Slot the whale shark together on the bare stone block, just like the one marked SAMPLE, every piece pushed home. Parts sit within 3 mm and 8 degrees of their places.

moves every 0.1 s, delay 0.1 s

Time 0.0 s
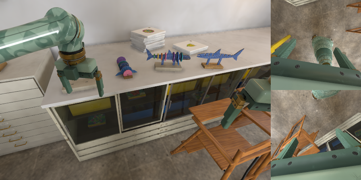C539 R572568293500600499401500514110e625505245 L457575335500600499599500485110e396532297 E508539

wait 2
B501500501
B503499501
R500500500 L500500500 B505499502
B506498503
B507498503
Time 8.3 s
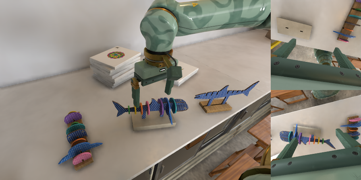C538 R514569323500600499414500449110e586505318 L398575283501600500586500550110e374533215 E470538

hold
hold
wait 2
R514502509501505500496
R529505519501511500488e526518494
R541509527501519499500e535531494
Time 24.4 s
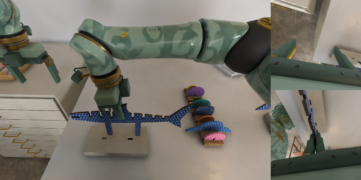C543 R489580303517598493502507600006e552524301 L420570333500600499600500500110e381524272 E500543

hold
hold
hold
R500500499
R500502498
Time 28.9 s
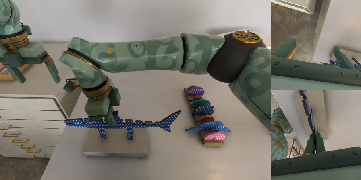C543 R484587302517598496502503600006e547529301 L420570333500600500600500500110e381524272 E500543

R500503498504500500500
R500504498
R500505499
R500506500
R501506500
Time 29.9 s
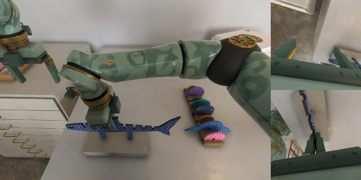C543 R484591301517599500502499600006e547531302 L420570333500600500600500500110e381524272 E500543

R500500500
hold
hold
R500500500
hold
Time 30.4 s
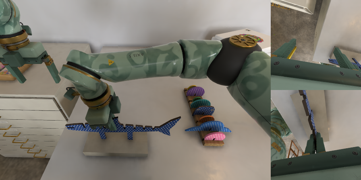C543 R484591301517599500502499600006e547531302 L420570333500600499600500500110e381524272 E500543

hold
R500500500501500500520 L500489500
R500498500 L500478499
R500485499 L500474499
R500469498 L500478499
R501454498 L500487500
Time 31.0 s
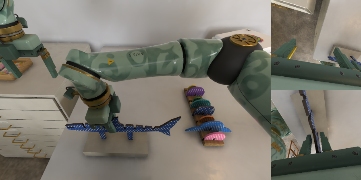C543 R484589301517599501502499600026e547529301 L420563332500600500600500500110e382520272 E500543

R503448499 L500495500
R513450503500500501500
R525459509500500502500
R538479516500500504500e543493502
R545499521500500506500
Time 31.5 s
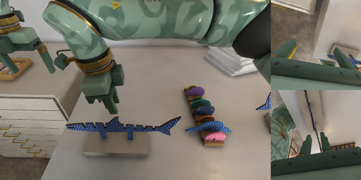C543 R490565303515599502502498600026e554513299 L420560333500600499600500500110e383518272 E500543

R548512524500500506500
R548516524500500505500
R547517523501500505500
R547517522501500505500
R548517522500500505500
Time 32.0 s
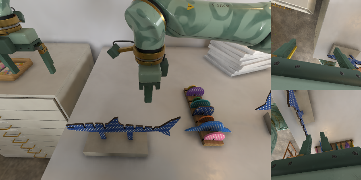C543 R513570315504600502502498600026e582520299 L420560333500600499600500500110e382519272 E500543

R548517523500500505497
R548517523501500505500
R547517522501500505500
R547517522501500505500
R547517523501500505500
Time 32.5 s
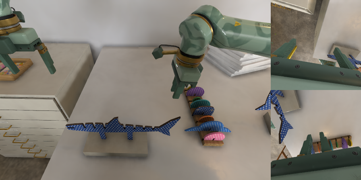C543 R538579327494600502502498600023e604528290 L420560333500600499600500500110e382519272 E500543

R548517523501500505500
R548517522501500505500
R549516518501501505500
R548516514501501504500
R540513507
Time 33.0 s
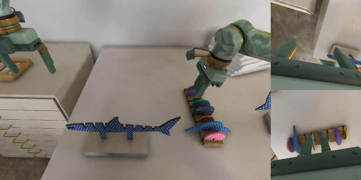C543 R563588338484599503502497600023e617535281 L420560333500600499600500500110e382519272 E500543

R531509503
R517504500
R506501499
hold
hold
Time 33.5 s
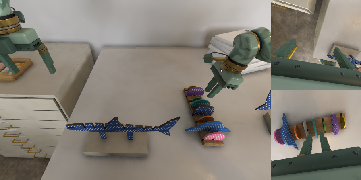C543 R576593340483598504503497600023e622537276 L420560333500600499600500500110e382519272 E500543

R499512500499499500496
R499524500498499500493
R499528500497500500500
R499523500498500500500
R498515499
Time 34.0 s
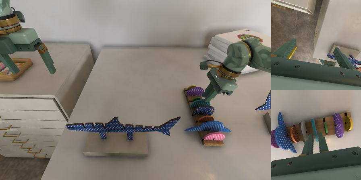C543 R575602340483598501502500600016e620540277 L420560333500600499600500500110e382519272 E500543

R499506499
R500501499500500500500
hold
hold
R500499500500500500484
hold
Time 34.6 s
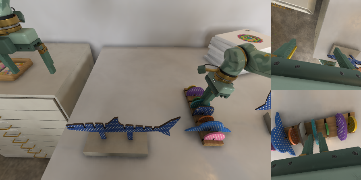C543 R575605340483598500502500600016e620542278 L420560333500600499600500500110e382519272 E500543

hold
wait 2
R500499499
R500496499
R499483499
R497469499
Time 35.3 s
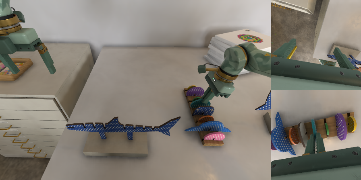C543 R575603340483599500502500600005e620542278 L420560333500600499600500500110e382519272 E500543

R489460497500502500500
R480459494500506500500
R469466492500512500500
R463477490499516500500
R456486489499518500500
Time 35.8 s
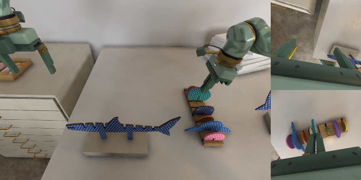C543 R565585338483599503514500599005e619535279 L420560333500600499600500500110e382519272 E500543

R452490488500519500500
R450491487500520500500
R450492487500520501500
R449492487500520501500
R449492487500520500500
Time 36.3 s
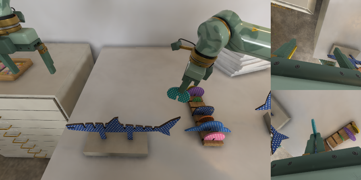C543 R541581332485599508547500588005e610533287 L420560333500600499600500500110e382519272 E500543

R450491487500520500500e465501522
R450492486500519500500
R450492486500519501500
R450491487500520501500
R450491486500520500500
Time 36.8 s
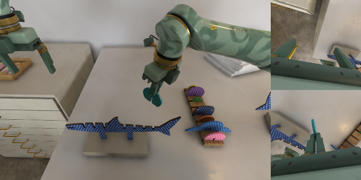C543 R515576325489599512575500567005e592533297 L420560333500600499600500500110e382518272 E500543

R450492486500520500500
R450492486500519500500
R451492486500519501500
R450492486500520500500
R450492486501520500500
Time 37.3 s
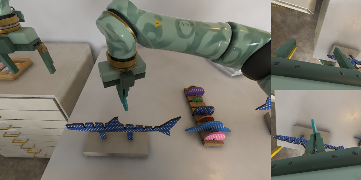C543 R489572318494599515593500536005e566529303 L420560333500600499600500500110e382518272 E500543

R450492486501519500500
R453492485501519501500
R458495480500517501500e453500488
R465499473500514501500
R479503471500508500500
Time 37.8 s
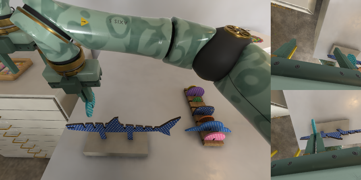C543 R465569309500599516600499503005e538526299 L420560333500600499600500500110e382519272 E500543

R491505473
R498504482
hold
hold
hold
R501505500501501500500
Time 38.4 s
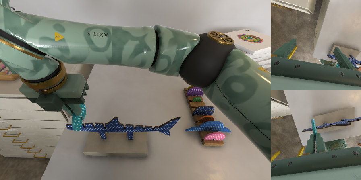C543 R461571300501599516600499499005e532527296 L420560333500600499600500500110e382519272 E500543

R501509501
R500511501
R500510500
R500512499
R501514499
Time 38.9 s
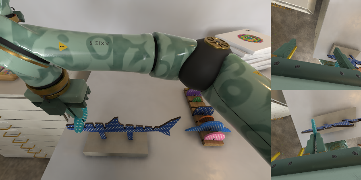C543 R461575301501599517600499498005e532530297 L420560333500600499600500500110e382519272 E500543

R501516500
R500515500
R500515500
R500515499e501504501
R500512499
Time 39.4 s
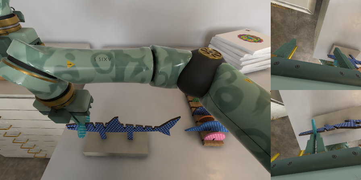C543 R461583301501599517600499498005e532535297 L420560333500600499600500500110e382519272 E500543

R500508500
R500503500
hold
hold
hold
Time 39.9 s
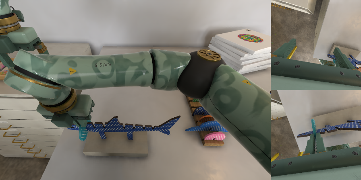C543 R461586301501599517600500498005e532536297 L420560333500600500600500500110e382518272 E500543

R501501500500500500510
R501500499500500500511
hold
R501497499
R501485500
